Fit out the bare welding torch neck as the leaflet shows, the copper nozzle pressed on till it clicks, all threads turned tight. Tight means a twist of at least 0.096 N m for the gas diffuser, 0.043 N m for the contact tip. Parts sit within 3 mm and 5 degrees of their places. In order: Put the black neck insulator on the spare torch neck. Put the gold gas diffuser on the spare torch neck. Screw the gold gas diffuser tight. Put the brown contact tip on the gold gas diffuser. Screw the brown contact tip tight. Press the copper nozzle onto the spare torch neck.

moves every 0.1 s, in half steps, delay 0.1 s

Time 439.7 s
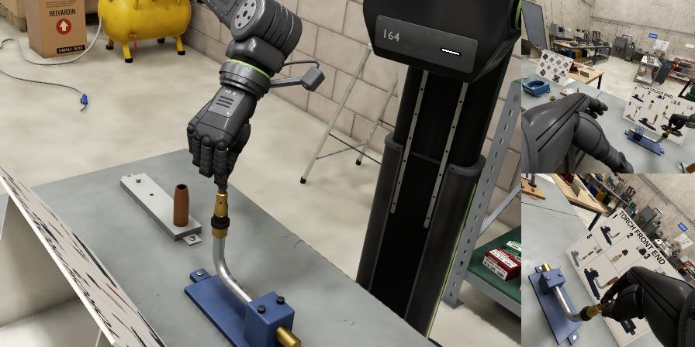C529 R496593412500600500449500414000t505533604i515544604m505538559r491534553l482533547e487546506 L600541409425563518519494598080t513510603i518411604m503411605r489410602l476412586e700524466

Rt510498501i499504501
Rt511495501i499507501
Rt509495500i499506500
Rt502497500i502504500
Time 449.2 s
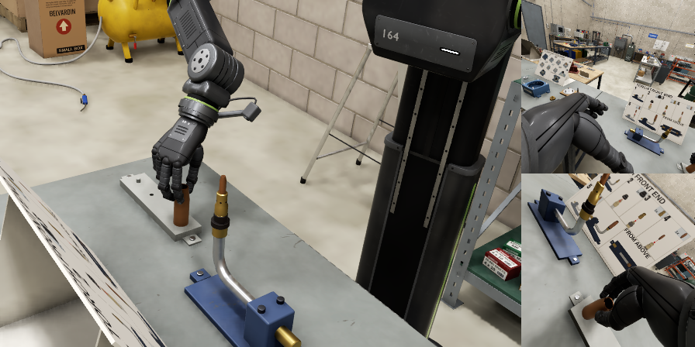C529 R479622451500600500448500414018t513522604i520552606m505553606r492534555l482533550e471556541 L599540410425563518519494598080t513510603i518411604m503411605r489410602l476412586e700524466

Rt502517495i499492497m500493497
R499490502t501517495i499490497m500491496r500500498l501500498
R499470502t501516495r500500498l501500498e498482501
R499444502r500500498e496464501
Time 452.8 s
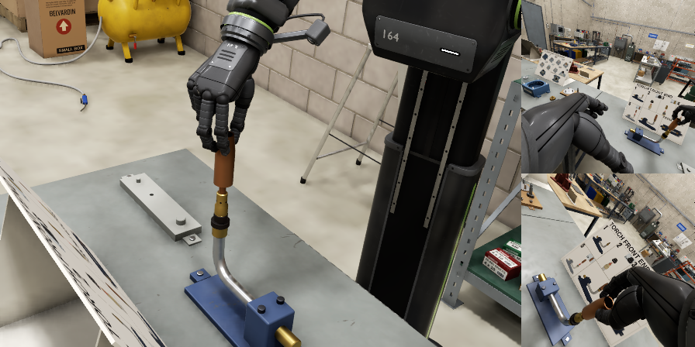C529 R496579412501600500448500414015t513524604i521551605m506553605r491536547l482535542e488533506 L599541410425563518519494598080t513510603i518411604m503411605r489410602l476412586e700524466

R499512504
R499514504
R501514504
R501514504
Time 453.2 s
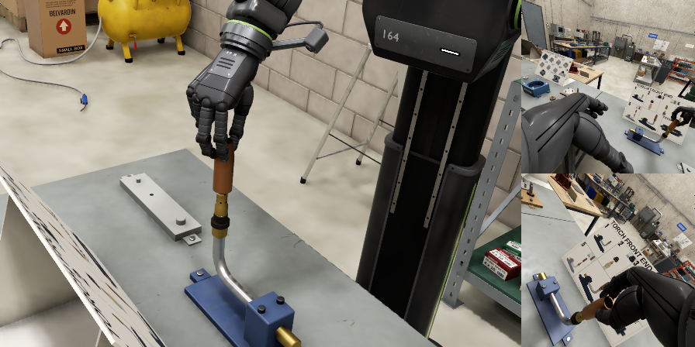C529 R496581412501600500448500414015t513524604i521551605m506553605r491536547l482535542e488534506 L599541410425563518519494598080t513510603i518411604m503411605r489410602l476412586e700524466

R501512504
R499512504
R499512502
R499514502
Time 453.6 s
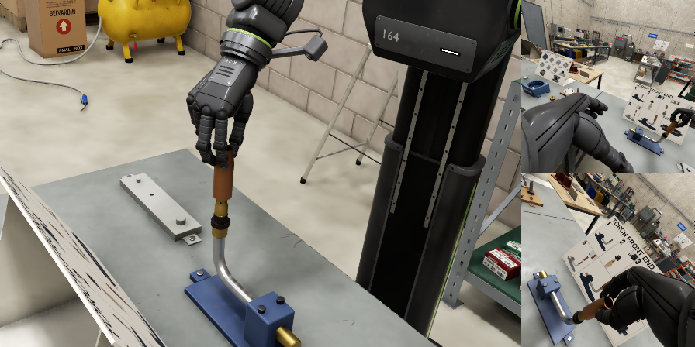C529 R496583412501600500448500414015t513524604i521551605m506553605r491536547l482535542e488535506 L599541410425563518519494598080t513510603i518411604m503411605r489410602l476412586e700524466

R501514502
R501514504
R502512507498500501500
R502510509
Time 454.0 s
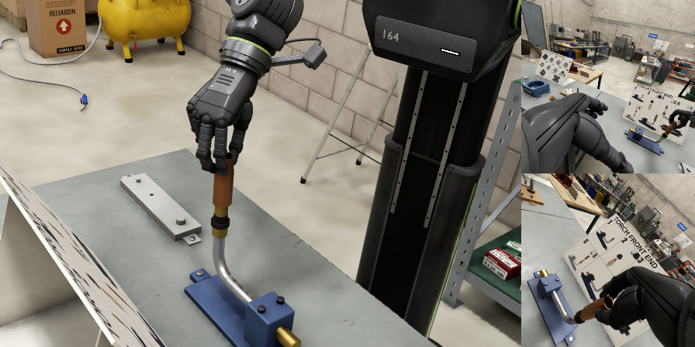C529 R496586411501600500448500414015t513524604i521551605m506553605r491536547l482535542e488536506 L599541410425563518519494598080t513510603i518411604m503411605r489410602l476412586e700524466

R502508509495500503500
R502506509495500503500
R502506507495500503500
R502506507495500503500
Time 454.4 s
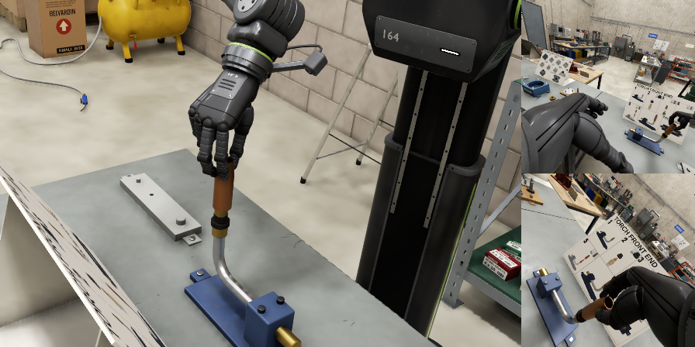C529 R496588412499600497448497414015t513524604i521551605m506553605r491536547l482535542e486537507 L599540410425563518519494598080t513510603i518411604m503411605r489410602l476412586e700524466

R502508507
R500508506
R499508504
R499506504
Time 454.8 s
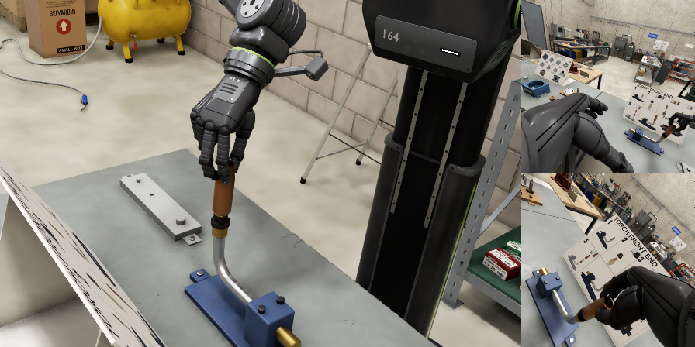C529 R497589413498600495448495414015t513524604i521551605m506553605r491536547l482535542e486538507 L599541410425563518519494598080t513510603i518411604m503411605r489410602l476412586e700524466

R501508504
R501510504
R499512502502500499500
R496516499
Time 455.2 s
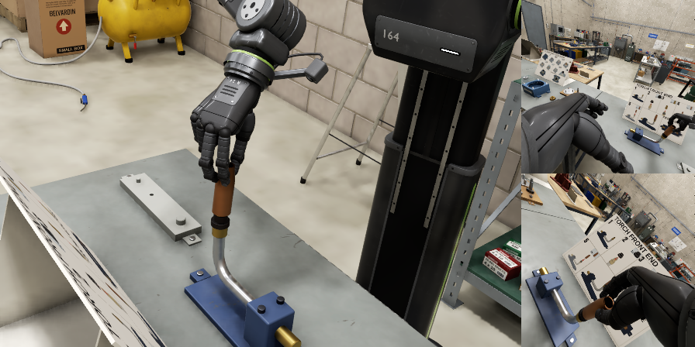C529 R497590413498600495448495414016t514524604i521551605m506553605r491536547l482535542e486538507 L600540410425563518519494598080t513510603i518411604m503411605r489410602l476412586e700524466

R495516496506500495500
R495518496507500496500
R497520497
R496526499505500497500i498493497m499493498
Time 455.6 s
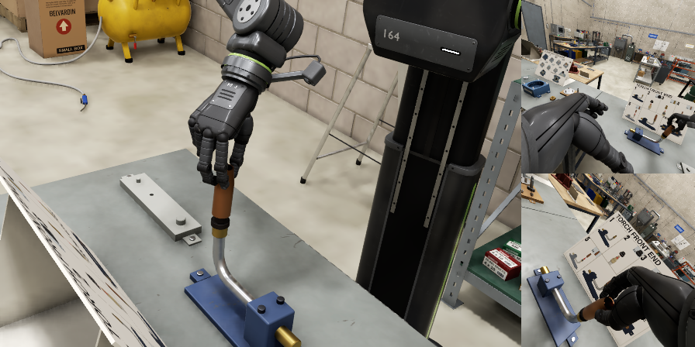C529 R496591412500600498448498414016t514522604i520550605m506552604r491536547l482535542e487539506 L600540410425563518519494598080t513510603i518411604m503411605r489410602l476412586e700524466

R496530499
R496526501t502519495m499494499
R499522504
hold
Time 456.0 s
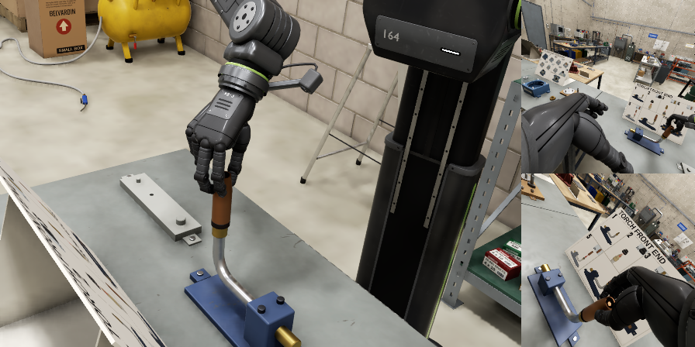C529 R496593411501600499448500414016t514523604i520551604m505552605r491536547l482535542e488540505 L600541410425563518519494598080t513510603i518411604m503411605r489410602l476412586e699525466

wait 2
Rt501517495m501493497
hold
Rt500513496i499494498m500495498
R499508502t500505499i500498500m499498500
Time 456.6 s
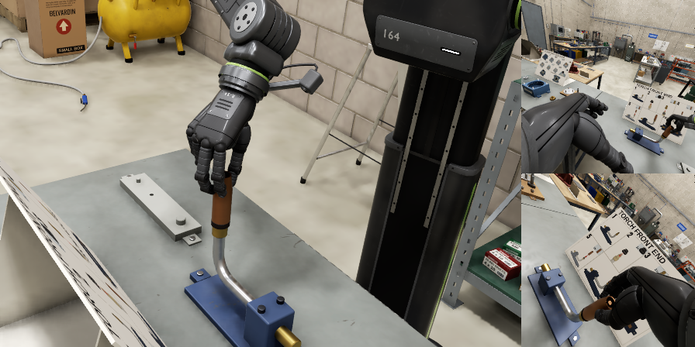C529 R496594412501600499448499414016t514523604i520551605m505552605r491536547l482535542e488540505 L600540410425563518519494598080t513510603i518411604m503411605r489410602l476412586e699524466

R499500502t500499500i500501500m499500500
R499496504t500499500i500501500m500502500
R499492504t500499500i500502500m500502500
Rt500499500i500503500m500503500
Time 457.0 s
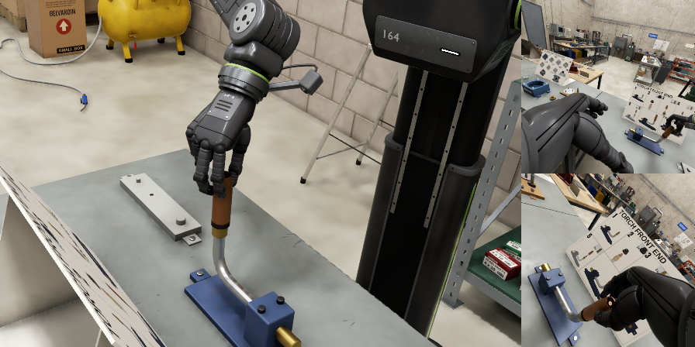C529 R496594411501600500448500414020t514520605i520552605m504553605r491536547l482535542e488540505 L599541409425563518519494598080t513510603i518411604m503411605r489410602l476412586e699525466

R501488504t500496500i500506500m500507501r500499501l500500501
R501474504t499489499i500512500m500512500r500498503l500499503
R501454504498500501500t499486500i500516501m501516501r500499505l500498505
R501430517490500507500i500514500m501513500l500499503
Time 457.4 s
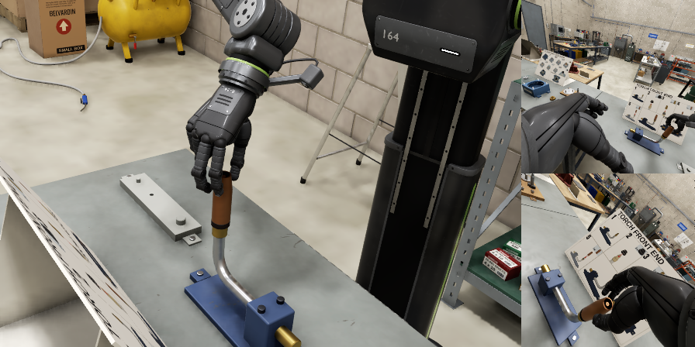C529 R496590412501600499448500414042t513511604i520565605m504566605r491534550l481534545e487538506 L600540410425563518519494598080t513510603i518411604m503411605r489410602l476412586e700524466

R504414535480500513500i500508500r500500502
R504418564469502520500r500501503l501500501
R505432589464502523500
R507450606459500526500r500500502l501500501
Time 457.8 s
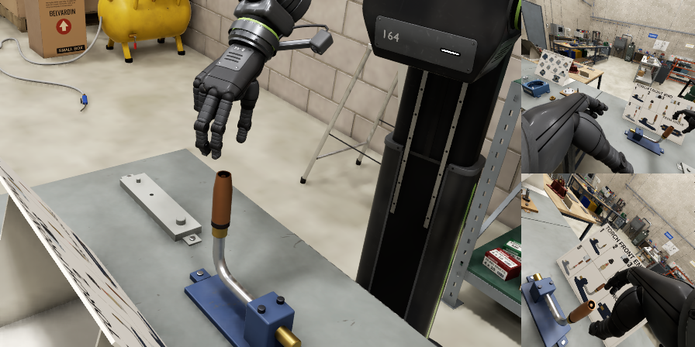C529 R496577419491598485449483416055t513505605i520573605m505573605r491535553l482533547e481532515 L600540410425563518519494598080t513510603i518411604m503411605r489410602l476412586e700524466

R507462610459500526500r500500501l500500501
R508472600464500523500l500500501
R508480581470500516500r500500501l500500501
R505488554482500511500l500500501
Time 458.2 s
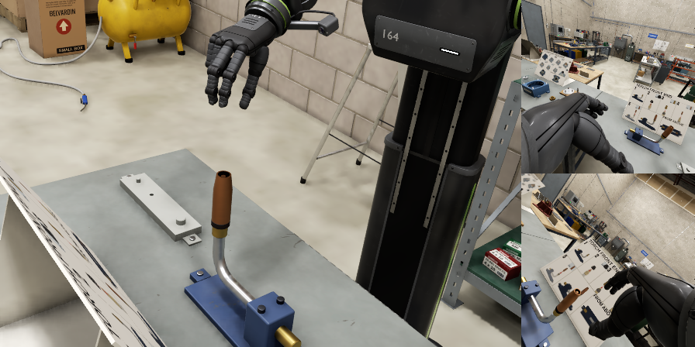C529 R497572433479592467452461422055t513505605i520573605m505573605r491535554l482533548e475531527 L599540410425563518519494598080t513510603i518411604m503411605r489410602l476412586e700525466

Rr500499501l500500501
R501500511498500501500
Rl501500501
hold
